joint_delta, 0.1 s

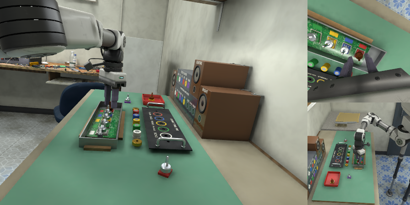R joints 53 104 -83 122 -74 89 -138, 632 68 59, 0 -1 -100, -46 89 -1, 35. Torso joints 571. Base. Camera 579 -616 272, 29 92 -27, 95 -27 12

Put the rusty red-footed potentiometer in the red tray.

R500492486506485490502500 B500500500
